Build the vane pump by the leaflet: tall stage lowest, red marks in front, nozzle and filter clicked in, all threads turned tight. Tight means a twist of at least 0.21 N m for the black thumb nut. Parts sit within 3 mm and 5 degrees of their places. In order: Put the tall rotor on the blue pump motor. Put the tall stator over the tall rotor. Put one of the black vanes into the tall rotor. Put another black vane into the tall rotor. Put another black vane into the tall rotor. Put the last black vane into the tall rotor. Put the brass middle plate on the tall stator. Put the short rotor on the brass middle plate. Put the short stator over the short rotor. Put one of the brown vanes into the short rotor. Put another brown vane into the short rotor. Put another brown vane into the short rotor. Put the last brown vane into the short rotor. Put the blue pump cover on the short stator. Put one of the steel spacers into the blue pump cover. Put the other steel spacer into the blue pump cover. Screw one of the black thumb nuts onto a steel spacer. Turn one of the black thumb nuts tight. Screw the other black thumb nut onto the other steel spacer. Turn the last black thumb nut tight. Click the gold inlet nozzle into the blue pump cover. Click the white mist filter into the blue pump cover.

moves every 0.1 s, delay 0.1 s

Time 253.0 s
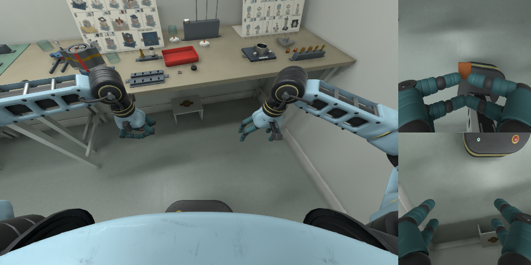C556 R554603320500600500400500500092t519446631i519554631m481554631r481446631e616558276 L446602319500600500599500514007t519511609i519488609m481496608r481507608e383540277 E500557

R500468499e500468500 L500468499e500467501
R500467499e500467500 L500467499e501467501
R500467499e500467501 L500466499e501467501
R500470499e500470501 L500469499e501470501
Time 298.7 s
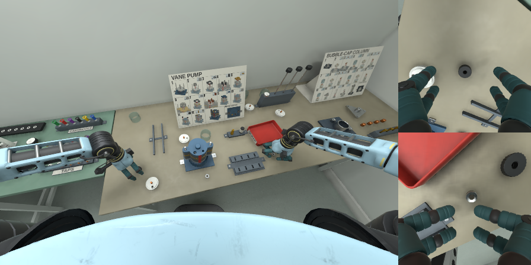C556 R595656321500600500594500466024t519480609i519520609m481520609r481480609e622557264 L423646303500600500434500575089t518553631i519448631m481448631r481552632e375551258 E500557

R508504499500498500500
R506503499500498500500
R504502499
hold
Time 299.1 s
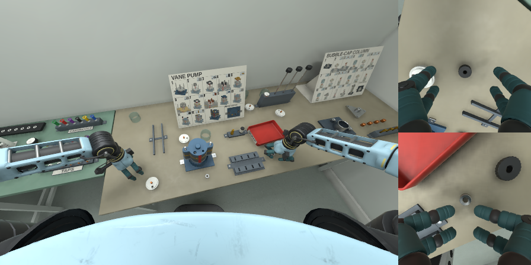C556 R598657320500600500595500469024t519480609i519520609m481520609r481480609e623558263 L423645303500600500434500575089t518553631i519448631m481448631r481552632e375551258 E500557

hold
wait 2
R499505500
R499511501
R499516501
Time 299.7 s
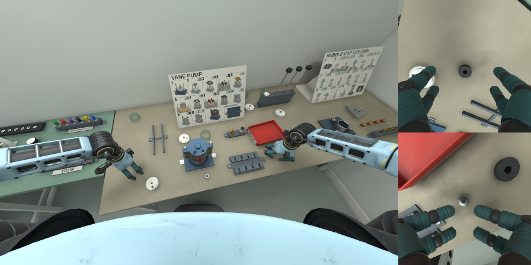C556 R598658320500600500595500469024t519480609i519520609m481520609r481480609e623558263 L423645303500600500434500575089t518553631i519448631m481448631r481552632e375551258 E500557

R499517500
R500513499
hold
hold
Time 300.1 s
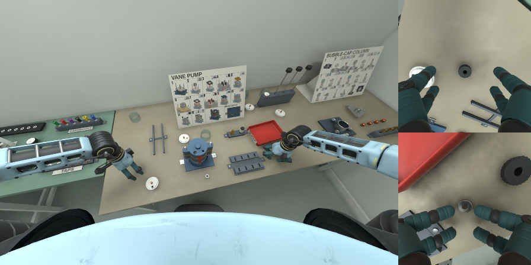C556 R598662321500600500595500469024t519480609i519520609m481520609r481480609e621560265 L423646303500600500434500575089t518553631i519448631m481448631r481552632e375551258 E500557

hold
hold
Rt500505500i500495500m500495500r500505500
hold
Rt500505500
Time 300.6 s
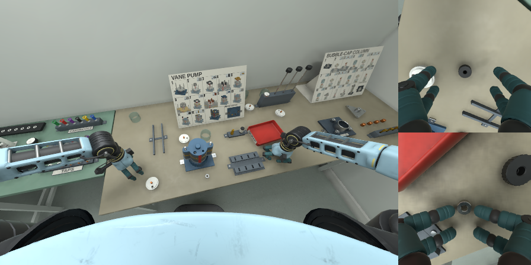C556 R598663321500600500595500469023t519481609i519519609m481520609r481480609e621560266 L423645303500600500434500575089t518553631i519448631m481448631r481552632e375551258 E500557

Rt500505500i500495500m500495500r500505500
Rt500505500i500495500m500495500r500505500
Rt500505500i500495500m500495500r500505500
Rt500499500i500501500m500495500r500505500
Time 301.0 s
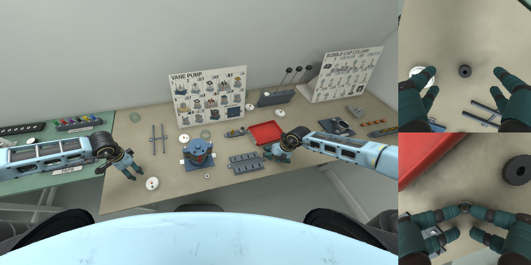C556 R598663321500600500595500469010t519487609i519514609m481514609r481486609e621560266 L423645303500600500434500575089t518553631i519448631m481448631r481552632e375551258 E500557

Rm500495500r500505500
R500501499500500501500m500495500r500505500
Rm500495500r500505500
Rt500501500i500499500m500500499r500500499
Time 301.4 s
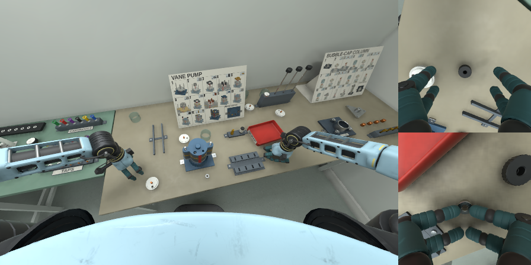C556 R598663321500600500595500469011t519487609i519514609m481508609r481492609e621560266 L423646303500600500434500575089t518553631i519448631m481448631r481552632e375551258 E500557

Rt500503498i500496498m500498498r500502498
R500499499m500498497r500502497
R500498500t500503498i500496498m500497498r500503498
R499495500i500496498m500497498r500503498
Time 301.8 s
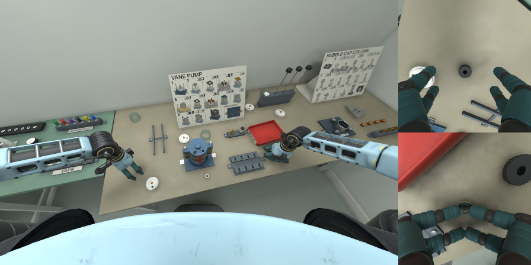C556 R598663321500600500595500469009t519488608i519513608m481507608r481493608e621560265 L423645303500600500434500575089t518553631i519448631m481448631r481552632e375551258 E500557

R496488500i500495498
R491480499
R477471498e503489498
R462465497e501490502
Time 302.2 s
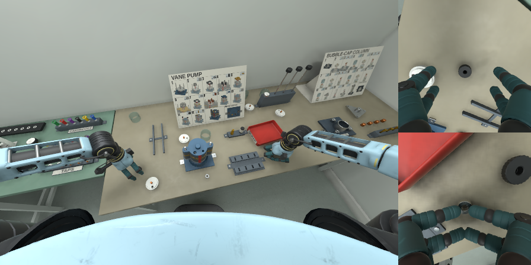C556 R597661321500600500595500469009t519488608i519513609m481506608r481494608e622559265 L423645303500600500434500575089t518553631i519448631m481448631r481552632e375551258 E500557

R449462497e498492508
R441461497e496494512
R437461497
R435461497
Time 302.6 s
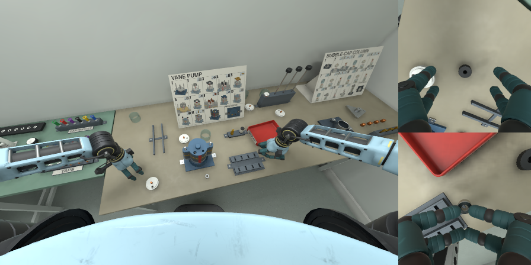C556 R584650320500600500595500469008t519488608i519512609m481506608r481494608e622556266 L423646303500600500434500575089t518553631i519448631m481448631r481552632e375551258 E500557

R435461497
R434462496
R434462496
R434462496
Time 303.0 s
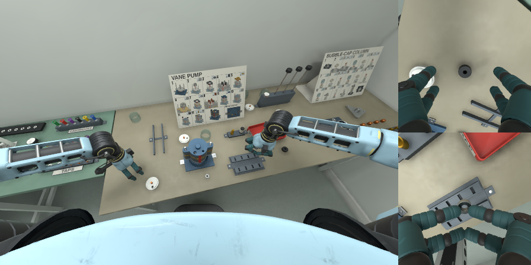C556 R565639320500600500595500469008t519488608i519512609m481506608r481494608e619556273 L423646303500600500434500575089t518553631i519448631m481448631r481552632e375551258 E500557

R434463497e470496541
R433465496
R432470496
R430475496
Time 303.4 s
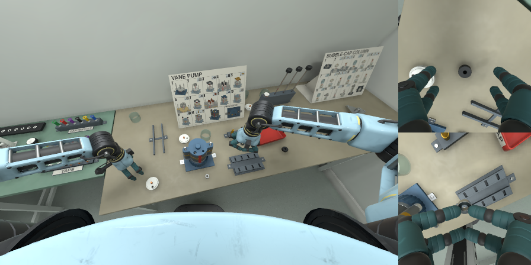C556 R545628319500600500595500469008t519488608i519512609m481506608r481494608e611556284 L424646303500600500434500575089t518553631i519448631m481448631r481552632e375551258 E500557

R429482496t500503499i500495496m500497498r500503498
R431488496
R441493496
R454496496
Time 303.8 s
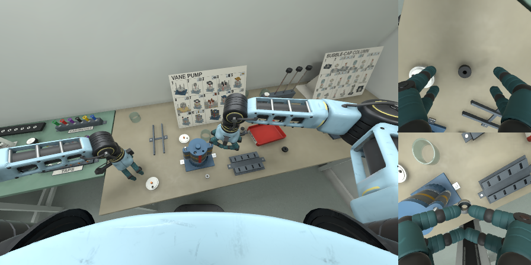C556 R524621318500600500595500469008t519488609i519512609m481506608r481494608e596556297 L424646303500600500434500575089t518553631i519448631m481448631r481552632e375551258 E500557

R471498497
hold
hold
hold
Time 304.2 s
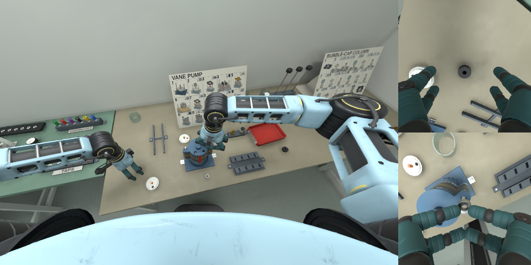C556 R512620318500600500595500469008t519488609i519512608m481506608r481494608e587557302 L424646303500600500434500575089t518553631i519448631m481448631r481552632e376551258 E500557

hold
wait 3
R502500499
hold
hold
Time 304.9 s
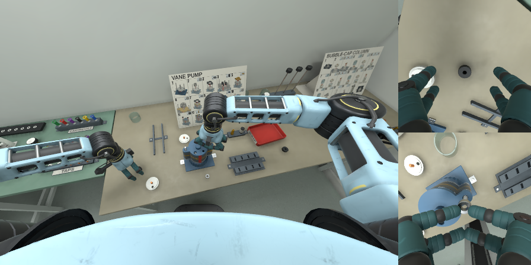C556 R511620318500600500595500469008t519488609i519512608m481506608r481494608e586557302 L424646303500600500434500575089t518553631i519448631m481448631r481552632e375551258 E500557

hold
R501503499499500499500
R501506499
R501508499
R501509499499500499500
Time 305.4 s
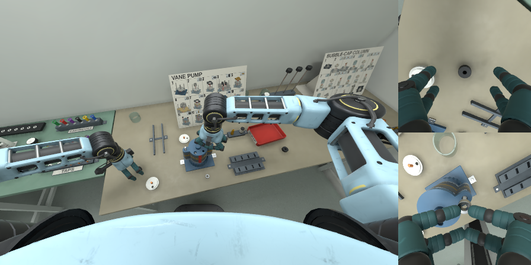C556 R512621318500600499595500469008t519488609i519512608m481506608r481494608e586557302 L424646303500600500434500575089t518553631i519448631m481448631r481552632e375551258 E500557

R501509499
R501509499
R501508499
R501508499
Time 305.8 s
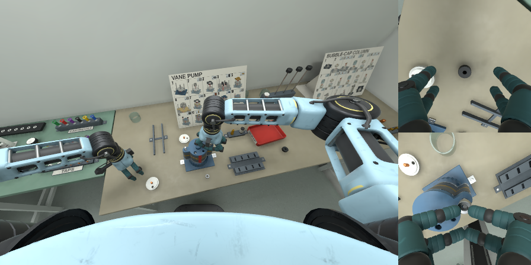C556 R512624318501600498595498469008t519488609i519512608m481506608r481494608e585559302 L424646303500600500434500575089t518553631i519448631m481448631r481552632e375551258 E500557

R501509499
R501509499
R501508499
R501506499
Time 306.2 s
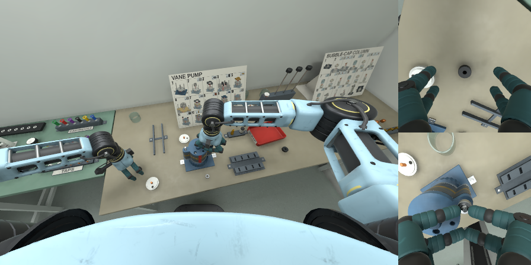C556 R512627318501600498595498469008t519488609i519512608m481506608r481494608e585560302 L424646303500600500434500575089t518553631i519448631m481448631r481552632e375551258 E500557

R501504499
hold
hold
hold
